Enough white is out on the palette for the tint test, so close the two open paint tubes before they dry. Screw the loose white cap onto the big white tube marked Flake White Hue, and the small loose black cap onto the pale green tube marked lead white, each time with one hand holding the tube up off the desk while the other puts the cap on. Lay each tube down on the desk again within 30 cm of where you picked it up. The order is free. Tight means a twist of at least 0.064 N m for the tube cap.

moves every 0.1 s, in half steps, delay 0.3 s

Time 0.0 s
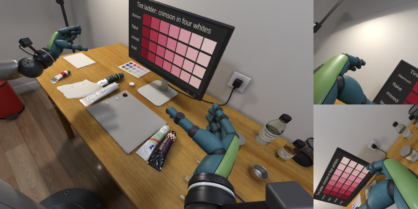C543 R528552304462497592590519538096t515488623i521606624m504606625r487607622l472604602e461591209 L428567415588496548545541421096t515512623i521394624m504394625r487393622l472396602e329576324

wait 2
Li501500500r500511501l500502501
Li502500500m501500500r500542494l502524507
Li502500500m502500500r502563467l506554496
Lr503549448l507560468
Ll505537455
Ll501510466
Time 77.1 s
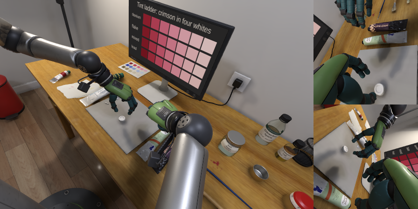C543 R517601334519588544428483567058t515510626i522585627m504582627r488566617l473572609e500569220 L482613360504600500400504505041t515482625i523425626m506426626r490460566l479461560e375569392

Rr501498483l501496474
Rr500500496l499501488
Rt500499500r500500498l500501495
hold
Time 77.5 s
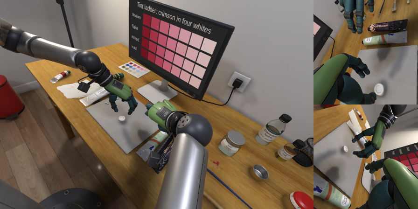C543 R517601334519588544428482567096t515489623i524606624m506605626r490540571l479538568e500569220 L482613360504600500400504505041t515482625i523425626m506426626r490460566l479461560e375569392

Rr500500498l500500498 Lt500501500i500498501m500499500
Rr500500498 Lt500509501i500489502m500493501r500501506l500500502
Lt500520501i499478501m499482501r499498529l501503517
Lt500526499i498477499m498477501r496471552l498486542
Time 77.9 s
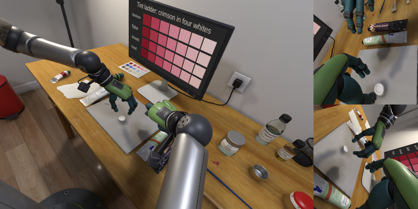C543 R517601334519588544428483567096t515488623i524606624m506606625r490540568l479539561e500569220 L482613360504600500400504505041t515482625i523425626m506426626r490460566l479461560e375569392

Lt500521497i498482496m498477499r497438546l493451544
Lr499443523l492438523
Lm499493498l494455500
Lr501485498l500481494
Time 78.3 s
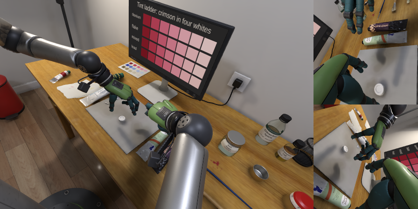C543 R517601334519588544428483567096t515488623i524606624m506606625r490540566l479539560e500569220 L482613360504600500400504505088t515505625i522401626m505404627r488446612l479457594e375569392

Rt500501500i500496501m500499500 Lt500499500i500498499m500500499r500497499l501500500
R486498509499500503500t500506501i500490501m500493500 L496496506t500494501i500504500m500506500r500506499l501512504
R469496524496502506500t500511501i500486501m500488500 L490492516t500489501i500508499m500512500r500510499l500507503
R449494542481514516500t500515501i500488500m500488500 L480488527510506502500t500485501i500506499m500513501r500511500l500506502
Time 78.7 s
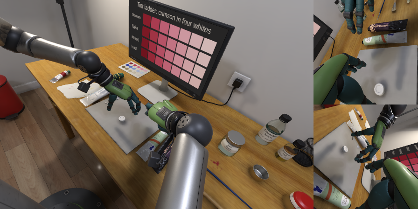C543 R517601334519588544428483567096t515488623i524605625m506606625r490540566l479539560e500569220 L482613360504600500400504505096t515512623i521399626m504394625r488396622l472401605e375569392

R435494553464528526500t500513500i500489500m500488500 L471482536521512501500t500487500i500504498m500512500r500512500l500507501
R432496557456542528500t500512500i500489500m500488500 L463478544526520503500t500488500i500507499m500512500r500512500
R440500551454554524500t500513500i500489500m500488500 L458476551529526506500t500495500i500510500m500506500r500505500
R448504545458562520500t500506500i500496500m500489500 L457478554529532506500t500495500i500505500m500505500r500503500
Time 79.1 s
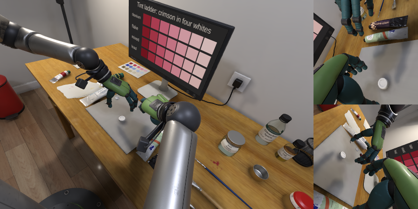C543 R508600340514593534434484573074t515502624i524590625m506593625r490540566l479539560e500569225 L479611364504600505400503509075t515498624i521408626m504407625r488408622l472410609e373566395

R454508542462568514500t500503500i500496500m500495500 L455478555528536507500t499500500i501500500m500501500
R459510535470572508500t500503500m500496500 L453482556525536506500t500493500i500502500m500502500
R464512531478576504500t500499500i500499500m501500500 L454484557521534501500t500498500m500502500
R466516525486576498500t501506499i500497499m500496499r500501499l500500499 L452488558513534496500t501493500i500505500m500503500
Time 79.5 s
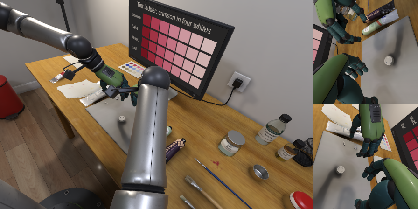C543 R494601350503600494478507597049t515514624i523579626m506578625r490540566l479539560e499568248 L468605378504596529406494532058t515489624i521416625m504417625r488417622l472416609e365549404

R470518521493576495500t500502500i500499500m500499500l501500500 L449494560508534489500t500501500i500501500m500501500
R476518516501572493500t500507499i500496499m500496499l500500499 L452500556502530486500t500502500
R481516511506562490500t500499500i500501500m500501500l500500501e473514517 L461506548499524485500
R483516510510558489500r500500501e496496515 L466514545499518485500
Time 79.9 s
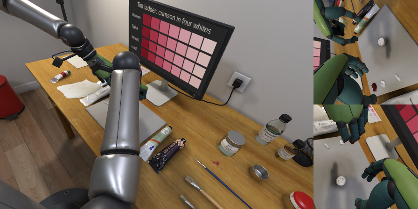C543 R487604355497598482527518595043t515517624i523576625m506576625r490540566l478539559e493570257 L459603389513592538416491553050t515485624i521420625m504419625r488418622l472416609e357534408

R486520507516560488500e509486514 L472528538499510489500
R485526505522564485500e510482517 L476540534
R487534504521550488500e504486518 L487538519
R491538504512532492500e499492516 L495530507
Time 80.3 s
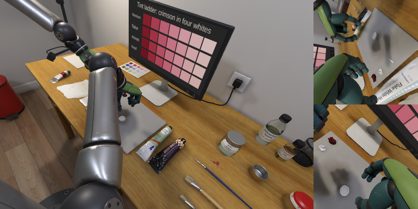C543 R483608358498600492573507568044t515517624i523576625m506576625r490541566l478539560e487572263 L451606400530589534425500566053t515487624i521419625m504419625r488418622l472416609e350515409

R496528502505516497500e496496511 L498518501
hold
hold
hold
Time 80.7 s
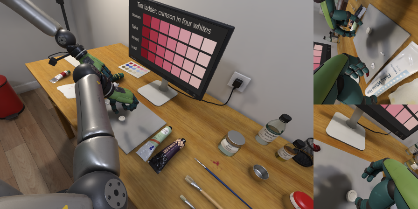C543 R481615359504600502589496546044t515517624i523576625m506576625r490541566l478539560e488570266 L449612403531589534425500567054t515487624i521419625m504419625r488418622l472416609e350518409

R496512497 L512506512501502502500
R492524493 L526516521501504502500
R489534492 L526534521500504500500
R492536493 L515546513500504500500
R496532495 L505544506
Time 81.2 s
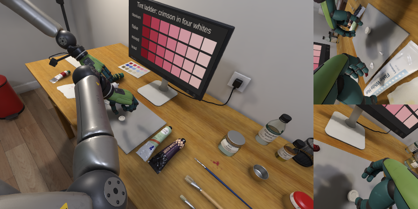C543 R481617359504600503589496545044t515517624i523576625m506576625r490541566l478539560e487571265 L451613404530589534426500567054t515487624i521419625m504419625r488418622l472416609e352522409

R497526499 L501536502
R497522499 L500528500502500499500
R500520500 L500522500
R500516500 L500518500
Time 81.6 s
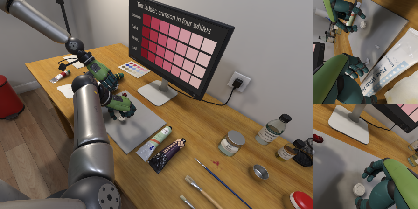C543 R479624358504600502589496545044t515517624i523576625m506576625r490541566l478539560e484574264 L454622407531589532428500569054t515487624i521419625m504419625r488418622l472416609e354531408

R500512500 L498512501
L498510501
Rt501501501
R501512497
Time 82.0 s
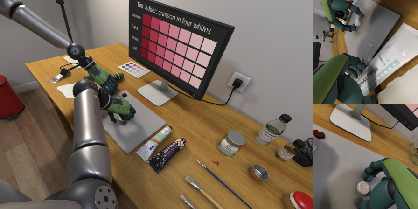C543 R479627358503600503589496546044t514517624i523576625m506576625r490541566l478539560e484574264 L454626406532589533428500569053t515487624i521419625m504419625r488418622l472416609e354534407

hold
R501512497
R499508498t502500501 Li502498501
R497504499e502496504
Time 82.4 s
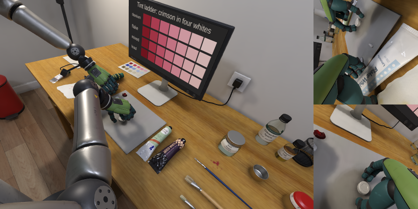C543 R479627358503600503589496546044t514518624i523576625m506576625r490541566l478539560e484574264 L454626406532589533428501569053t515487624i520420625m504419625r488418622l472416609e354534407

R497502499
hold
Rt502498500 Li502497500
hold
Rt502497500 Li502496500
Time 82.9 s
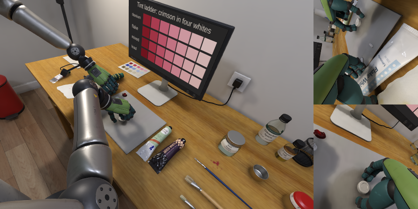C543 R478627358503600502589496546042t515519625i523576625m506576625r490541566l478539560e484574264 L454626406532589533428501569053t515487624i521420626m504419625r488418622l472416609e354534407

L496508502
Rt501502500i500498500m500498500 L496506502t500497500i501501500m500503500r500503500l500503500
Rt500505500i500496501m500496501 Lt500495500i500505500m500505500r500505500l500505500
L498506501m500505500r499505500l500505500
Rt500505500i500495500m500495500 Lt500496500m500505500r499505500l500505500
Rt500505500i500493500m500494500 Lt500496500m500505500r500505500l500505500
Rt500506500i500493500m500494500 Lt500496500i500505500m500500499r500505500l500505500
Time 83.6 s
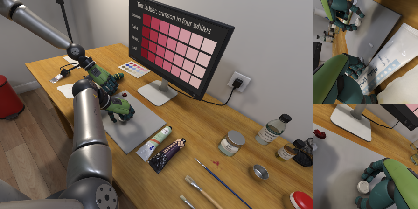C543 R478627358503600502589496546039t515520625i523574626m506574625r490541566l478539560e484574264 L454626406532589533428501569048t515484624i521420625m504422625r488421622l472420609e354534407

Rt500506500i500494500m500495500 Lt500501500m500499500r500505500l500505500
Rt500507500i500493500m500494500 Lr500505500l500505500
Rt500507500i500493500m500494500 Li501505500r500500499l500505500
Rt500503499i500498499m500494499 Lr500499500l500505500
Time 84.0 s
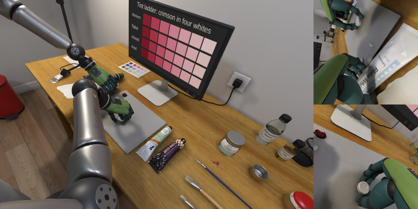C543 R478627358503600503589496546028t515523625i524566626m506567626r490541566l478539560e484574264 L454626406532589533428501569044t515482625i520421625m504424625r487427622l472427609e354534407

Rt501508498i500497499m500498499r500500499l500500499 Ll500505500
Rt501514496i499495498m500497498r500500497l500500497 Li501505500l500505500
Rt502519495i499492498m500495497l501500497 Ll501505500
Rm500494497r500500497 Ll501505500
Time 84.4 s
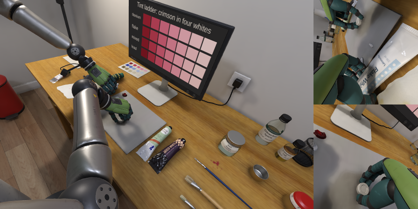C543 R478627358503600503589496546022t515525625i524562626m506562626r490541566l478539560e484574264 L454626406532589533428501569046t515484625i520422625m504424626r487428622l472433609e354534407

Ri498491497m500493497r500500497l501501498 Lt500497500i500501500m500501500r500501500l500497500
Rr500500497l501500498 Lt500489498i500505499m500503499r500502499l500488500
Rr500500497l500500498 Lt501481497i500509499m500505499r500503499l500489500
Rr500500497l500500498 Lt501478495i500512498m500506498r501503499
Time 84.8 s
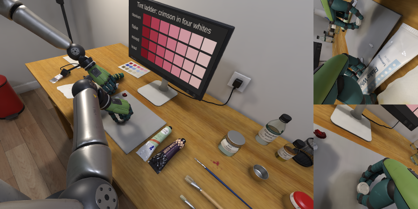C543 R478627358503600503589496546020t515527624i524562626m506562625r490540563l479540557e484574264 L454626406532589533428501569045t515483625i521423626m504424626r487428622l473439609e354534407

Lm500507498
Rr500501497l500501498 Lt501480495i501514498m500509498l500501500
hold
Lt500480495
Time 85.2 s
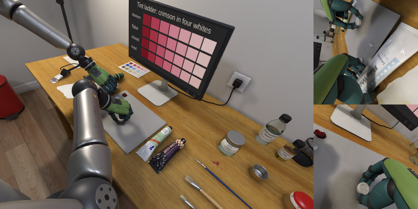C543 R478627358503600503589496546020t515527624i524562626m507562625r490540559l479540554e484574264 L454626406532589533428501569040t516479624i520423625m504424625r487428621l473428609e354534407

Rr499501499l500501498
L496504502
R502494499 L496502502
R502484495r500501499 L496498502
R508468485t502515496i499492497m499495498 L498488501
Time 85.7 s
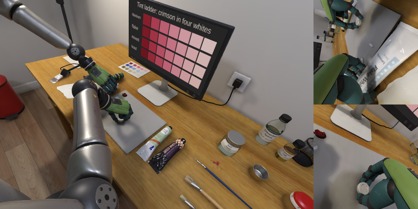C543 R478627358503600503589496546020t515527624i524562626m507562625r490542557l478541551e484574264 L454626406532589533428501569040t516479624i520424625m504425625r488428621l472429609e354534407

R515456471503500501500t501512497i499493498 L499480498
R525446446509500505500 L504468494t499481495i500511498m501507498
R532444427517500512500t501513497e553494406 L507462488t499479495i499512498
R537446416524498517500t502515496i499492497e553492379 L513456476499506498500
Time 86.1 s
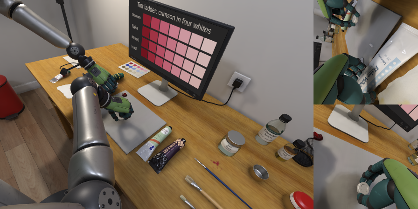C543 R480621354503600503589495545020t515527624i524562626m506562625r490543556l478542551e487573261 L454624406531589533428500569039t516480624i521425625m504426625r488428621l472429609e354532408

R542448411529498519500t502516496i499491497m500494498e543490358 L514456469499514498500t499478495
R544452406532498520500t502517496e531484346 L512464470498524496500i500511498
R544454406535498521500e519472340 L512474474497530495500
R544458406535498523500e506460336 L511480477497532495500
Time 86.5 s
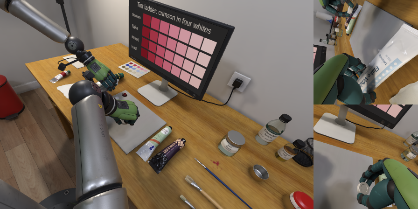C543 R487609338492598520589498546020t515527624i524562625m506562625r490543556l478542551e498572236 L456616402534589532431500573040t516480624i521425625m504426625r488428621l472429609e354528408

R544460406535498523500m500493497e493446337 L510482475497532495500
R545464403538498524500e481430339 L511482472499532494500
R543466404542496527500e470420348 L513482472499532494500
R542470411547492524500e461418368 L513484472497530495500
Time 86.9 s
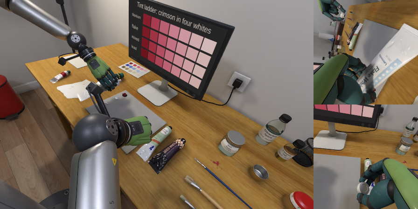C543 R496599318476586544588500547020t515527625i525562625m506563625r490543556l478542551e500563200 L459611395544587521451504587040t516480624i521425625m504426625r488428621l472429609e354529408

R536476423549486519500e469418402 L513488472498528496500
R532482438554480505500 L514488473498528496500
R529486453557476490500 L515486471497528495500
R519490466558472477500 L516488468497528495500
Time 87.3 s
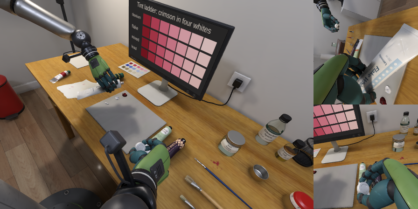C543 R503592302461566565586501551020t515527625i525562625m506562625r490543556l478542551e494550177 L461607389551585510469507595040t516480624i521425625m504426625r488428621l472429609e355532408

R513492472557470466500 L518488463499530494500e527524500
R507496477554470456500e503540525 L520486459499532494500e533524500
R505496482550472447500 L521486457498532496500
R504498489545472441500 L521488455498532496500
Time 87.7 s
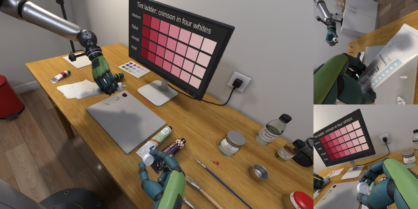C543 R509588292452538579571463560020t515527625i525562625m506562625r490543556l478542551e495539170 L466604381556583496494508599040t516480624i521425625m504426625r488428621l472429609e361539408

R504496494541474438500 L522488454499532494500
R502496495540476439500 L525488450497532495500
R501498497540476439500 L526488448497534495500
R501500502540476439500 L526490448497532495500
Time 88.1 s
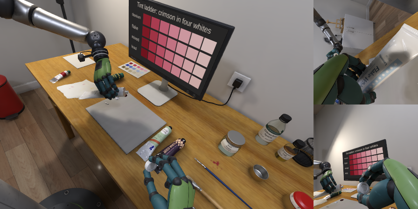C543 R510587289450531581533420551020t515527625i525562625m506562625r490543556l478542551e497548178 L470602371557580482519509598040t516480624i521425625m504426625r488428621l472429609e369546407

R499500503539474437500i497490497m500494498 L527490445499532494500
R499500503539474437500 L528490442499532494500e564524490
R500502504539476437500 L529490440497532495500e567522488
R498502505537476438500 L530490441499532494500e567522483
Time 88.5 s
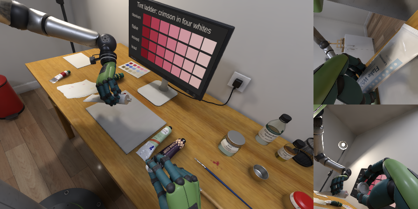C543 R510587289450531581490405529020t515527625i525562625m506562625r490543556l478542551e500552185 L475600360555577468540509591040t516480624i521425625m504426625r488428621l472429609e378552405

R498500505537476438500e526490541 L531492439499530494500e570522480
R499500507539476437500e528480535 L531492439500530496500
R498502505539476437500e525480530 L531492439498530496500
R498502505537476438500 L530494441497526495500
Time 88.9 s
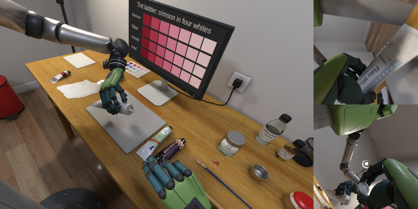C543 R510587289450531581443418496020t515527625i523562626m506563625r490543556l478542551e504554196 L481598347550574455562506578040t516480624i521425625m504426625r488428621l472429609e392557402

R498500505537476438500 L529494440500524496500
R498500505539476437500 L529494440500522496500
R499500503539476437500 L530494437500518496500
R499500503539476437500 L528496438499512498500
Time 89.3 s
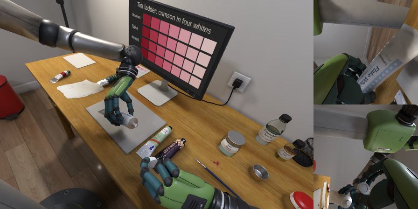C543 R510588291450531581416458465020t515527625i523562626m506563625r490543556l478542551e509550202 L487597333541572444577505563040t516480624i521425625m504426625r488428621l472429609e407561396

R501500502539476437500 L526494443499508498500
R501500502534478442500 L522496454e536500478
R500500500527482454500 L515496466
R498500501518488472500 L508496480
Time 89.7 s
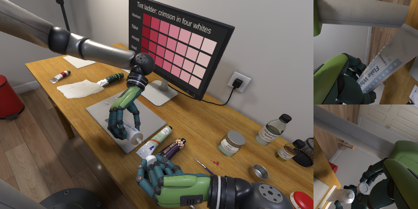C543 R510588292450530581420520443020t515527625i523562626m506563625r490543556l478542551e511546199 L494596318536571439585503553040t516480624i521425625m504426625r488428621l472429609e422564387

R500500500507494488500 L503498492500500500500
hold
L500500500
hold
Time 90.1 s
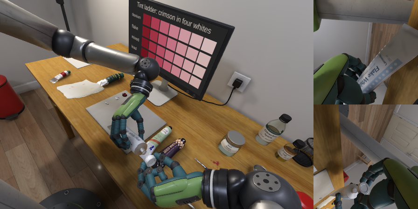C543 R510588292449531581434546441020t515527625i523562626m506563625r490543556l478542551e510544196 L497595312536571439585503553040t516480624i521425625m504426625r488428621l472429609e426564385

R498502501503502501500
R495508504506502504500
R495514507512502507500
R492520511521504512500 Lt500478495i499512498r500502500
R491520509527506514500
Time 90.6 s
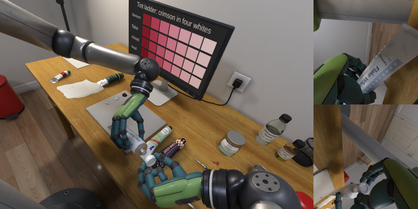C543 R509588292450529581434547442020t515527625i523562626m506563625r490543556l478542551e510544196 L497595312536571439585503553040t516480624i521425625m504426625r488428621l472429609e426564385

R494514505522506514500t501516496i499490497
R495508504513504509500
R496504506506500504500
R496502506
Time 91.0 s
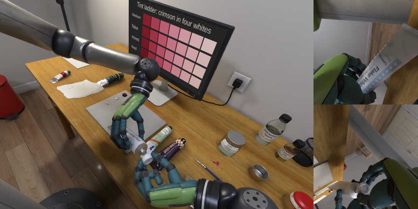C543 R508591294451510586427549453020t515527625i523562626m506563625r490543556l478542551e507550196 L497595312536571439585503553040t516480624i521425626m504426625r488428621l472429609e426564385

R497500504500500500500
R498500501
hold
hold
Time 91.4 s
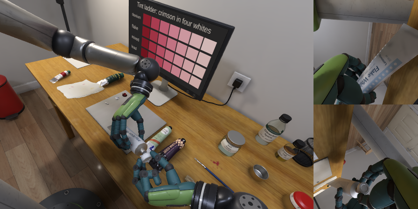C543 R507592295451507587426549454020t514527625i524562626m506563625r490543556l478542551e506552197 L497595312536571439585503553040t516480624i521425626m504426625r488428621l472429609e426564385

hold
R500502500
R499502503
R498502505
R498500505
R499498503
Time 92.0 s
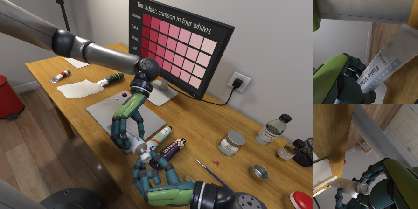C543 R507592295451507587426549454020t514527625i524562626m506563625r490543556l478542551e506552197 L497595312536571439585503553040t516480624i521425626m504426625r488428621l472429609e426564385

R499496503
R501496502499500498500
R501494502488496494500e513482505
R501492502479494488500
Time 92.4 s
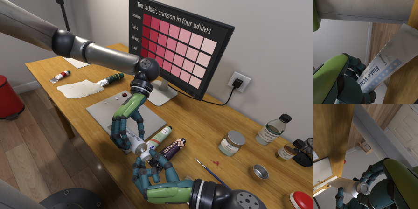C543 R507592296451507587426549454020t514527625i524562626m506563625r490543556l478542551e506552197 L497595312536571439585503553040t516480624i521425626m504426625r488428621l472429609e426564385

R502490504478492486500
R500492504479492488500
R500496504482494491500
R499496503485496492500
